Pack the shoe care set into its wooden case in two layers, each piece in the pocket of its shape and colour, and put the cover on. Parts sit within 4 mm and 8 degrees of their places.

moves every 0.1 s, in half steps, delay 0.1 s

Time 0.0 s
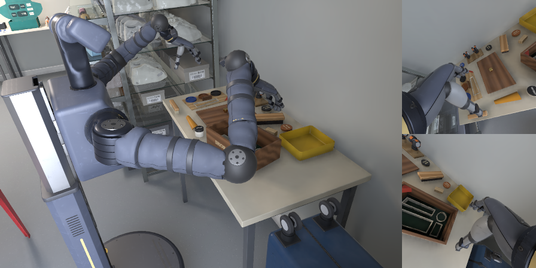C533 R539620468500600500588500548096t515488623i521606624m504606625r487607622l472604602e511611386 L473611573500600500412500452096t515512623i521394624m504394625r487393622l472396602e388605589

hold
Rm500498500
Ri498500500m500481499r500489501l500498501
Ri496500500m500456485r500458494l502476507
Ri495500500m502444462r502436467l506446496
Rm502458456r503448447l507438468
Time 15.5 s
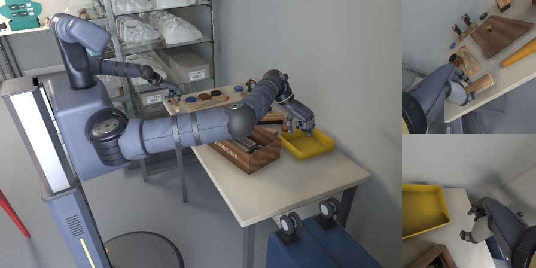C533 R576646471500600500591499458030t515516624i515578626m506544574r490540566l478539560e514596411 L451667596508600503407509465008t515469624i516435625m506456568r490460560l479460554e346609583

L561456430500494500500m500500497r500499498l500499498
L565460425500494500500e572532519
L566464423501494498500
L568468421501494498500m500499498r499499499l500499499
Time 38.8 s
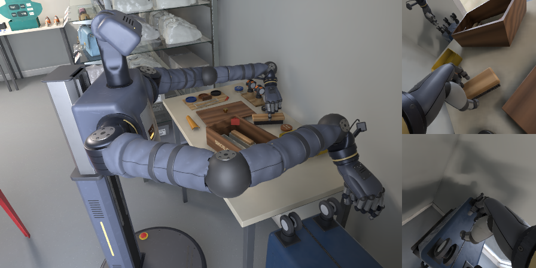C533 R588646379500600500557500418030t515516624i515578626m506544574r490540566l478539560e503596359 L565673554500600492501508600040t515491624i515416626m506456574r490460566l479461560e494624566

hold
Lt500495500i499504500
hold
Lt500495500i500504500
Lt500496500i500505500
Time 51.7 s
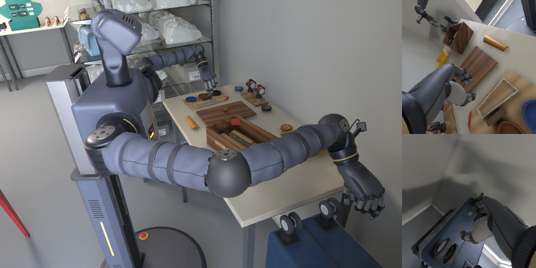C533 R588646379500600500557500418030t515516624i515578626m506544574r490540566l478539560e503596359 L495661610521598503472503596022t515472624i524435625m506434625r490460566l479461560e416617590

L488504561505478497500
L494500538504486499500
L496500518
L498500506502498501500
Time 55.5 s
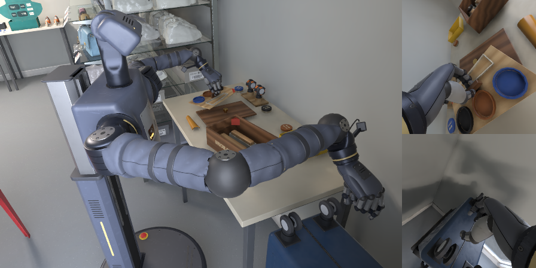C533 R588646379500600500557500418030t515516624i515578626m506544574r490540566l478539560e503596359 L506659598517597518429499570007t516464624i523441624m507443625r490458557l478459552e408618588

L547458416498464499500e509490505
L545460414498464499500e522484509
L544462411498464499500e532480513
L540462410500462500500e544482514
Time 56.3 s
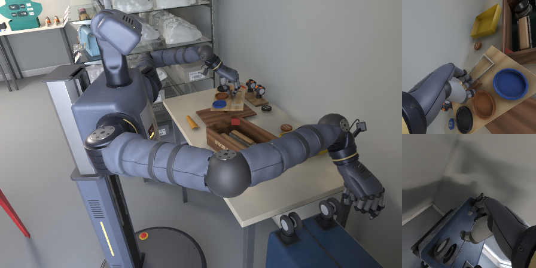C533 R588646379500600500557500418030t515516624i515578626m506544574r490540566l478539560e503595359 L523643560506597524403500523007t516464624i523441625m507443625r490457556l478458551e428608593

L518472401498462499500
L514476399500464500500
L512480399500464500500
L508486398499462502500
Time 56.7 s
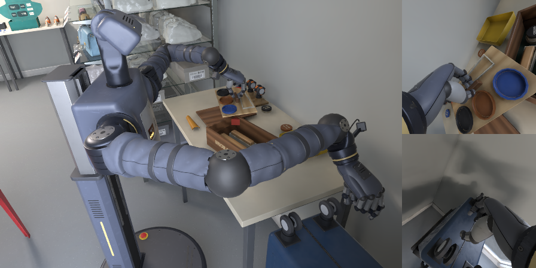C533 R588646379500600500557500418030t515516624i515578626m506544574r490540566l478539560e503595359 L526638538499597524400501495007t516464624i523441625m507443625r490457556l478458551e455600591

L506490399499462502500t498483493i500506498e642446439
L506494399500462500500
L507500397498462499500e629452403
L507516397498464499500e611442393
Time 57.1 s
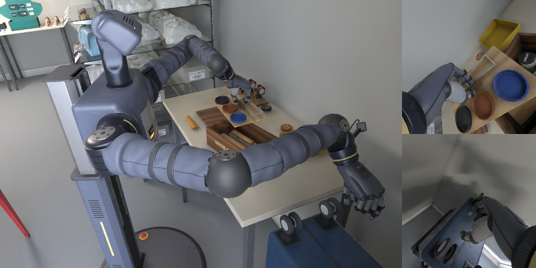C533 R588646379500600500557500418030t515516624i515578626m506544574r490540566l478539560e503596359 L528637515492597523406500467007t515464624i524441624m507443625r490457556l478458551e486589574

L507532403500464500500e593436383
L504540423500468500500e568450396
L504542451498476499500e542470423
L502532475498484499500e522482452
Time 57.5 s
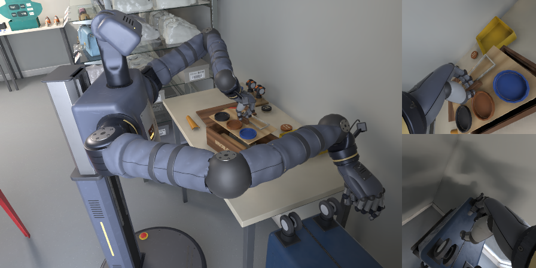C533 R588646379500600500557500418030t515516624i515578626m506544574r490540566l478539560e503596359 L529646499487597521416500446007t515464624i524442624m507443625r490457556l478458551e501579553

L501518490498490499500e509486473
Le502490488
L499500497
hold
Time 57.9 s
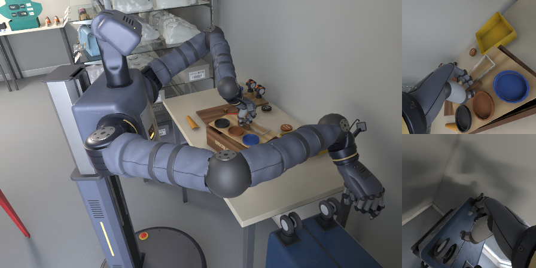C533 R588646379500600500557500418030t515516624i515578626m506544574r490540566l478539560e503596359 L529648497487597519418500442007t515464624i524442624m507443625r490457556l478458551e503576549

hold
hold
L499500502497504501500
L499502504493512502500
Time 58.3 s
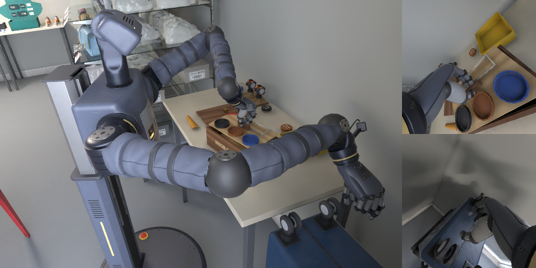C533 R588646379500600500557500418030t515516624i515578626m506544574r490540566l478539560e503596359 L529649497487597519418500443007t515464624i524442624m507443625r490457556l478458551e502577550

L499504504491512501500
L499506504
L499510502
L499512497
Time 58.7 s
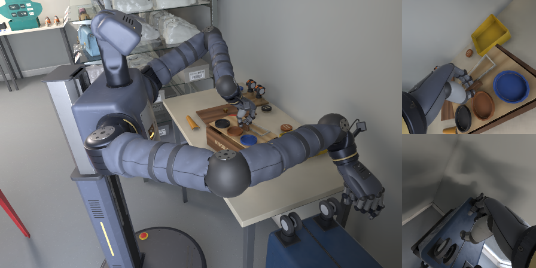C533 R588646379500600500557500418030t515516624i515578626m506544574r490540566l478539560e503596359 L529650498487598516415497448007t515464624i524442624m507443625r490457556l478458551e501578553

L499510497
L500510500
L499510502
L499510502
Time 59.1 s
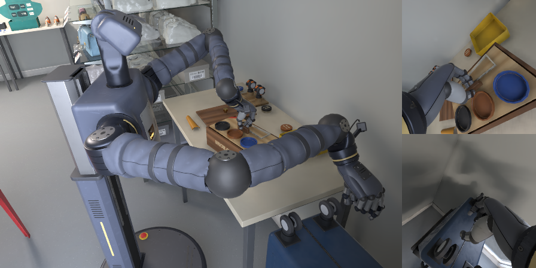C533 R588646379500600500557500418030t515516624i515578626m506544574r490540566l478539560e503596359 L529653498487598516415497448007t515464624i524442624m507443625r490457556l478458551e502580553

L500510500
L500510500
L498510499
L498510499
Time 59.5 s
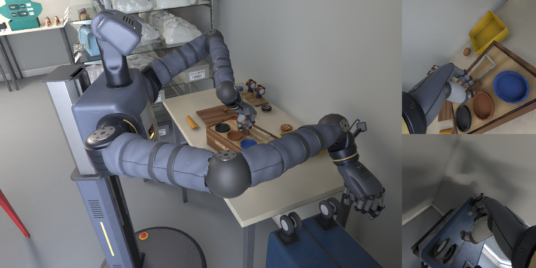C533 R588646379500600500557500418030t515516624i515578626m506544574r490540566l478539560e503596359 L529655498487598516415497448007t515464624i524442624m507443625r490457556l478458551e502581553

L500510500
L500510500
L500510500
L500510500
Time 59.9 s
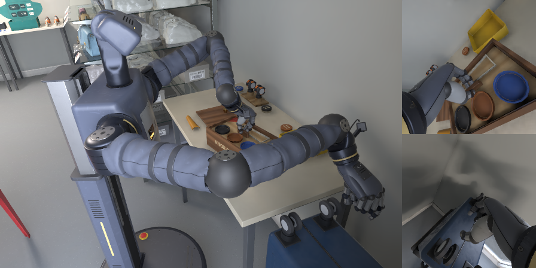C533 R588646379500600500557500418030t515516624i515578626m506544574r490540566l478539560e503596359 L529658498487598516415497448007t515464624i524442624m507443625r490457556l478458551e503583552

L500510500
L498510499
L498510499
L500508500e501498496
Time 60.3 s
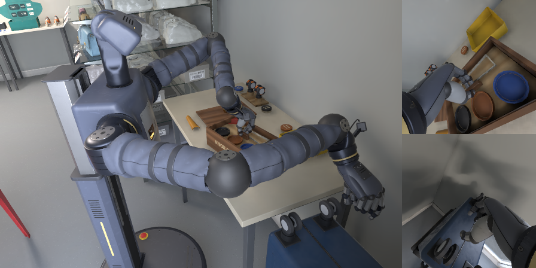C533 R588646379500600500557500418030t515516624i515578626m506544574r490540566l478539560e503596359 L529661498487598516415497448007t515464624i524442624m507443625r490457556l478458551e504584552

L500506500
L500504500
L500504500
hold
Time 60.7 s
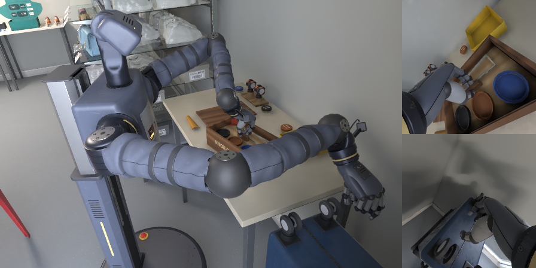C533 R588646379500600500557500418030t515516624i515578626m506544574r490540566l478539560e503596359 L529662498487598516415497448007t515464624i524442624m507443625r490457556l478458551e504584552

hold
Lt499484494
Lt499492498i499502499m499505498
Lt500501500i500499500m500499500
Lt500502500i500498500m500498500
Lt500502500i500497500m500497500
Lt500502500
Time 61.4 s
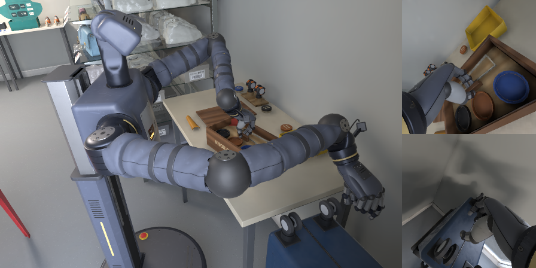C533 R588646379500600500557500418030t515516624i515578626m506544574r490540566l478539560e503596359 L529662498487598516415497448012t515467624i523439624m507440626r490457556l478458551e504584551

Li500499500
Li500501501m500497500r500501502l500501501
Lt500501500i500500501r500501504l501502504
Ll500501503
Li500499500m499499500r500501507l501502505
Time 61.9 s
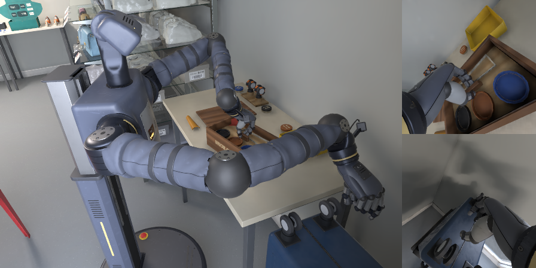C533 R588646379500600500557500418030t515516624i515578626m506544574r490540566l478539560e503596359 L529662498487598516415497448015t515468624i523439625m507437626r490458559l478459554e504584552

Lr500501505l500500503
L500490500r500501505l500500503
L500474500i500499500l501500502
L498460499
